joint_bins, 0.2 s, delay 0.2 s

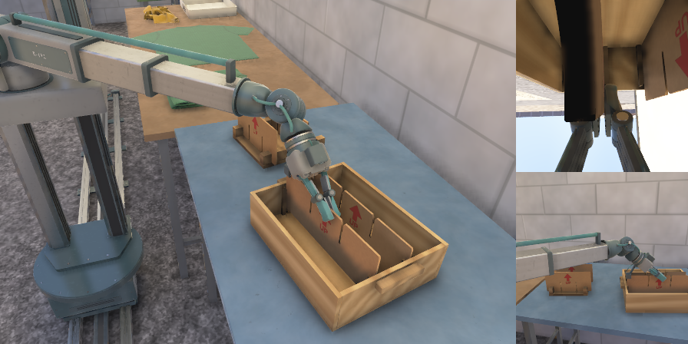R joints -46 88 187 201 -35 -50 -131, 813 638 976, 75 14 -65, -18 98 0, 3. Torso joints 665. Camera 1331 333 1484, -78 24 -57, 30 95 0

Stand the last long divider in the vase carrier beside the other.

128 128 128 128 128 128 128 39 128
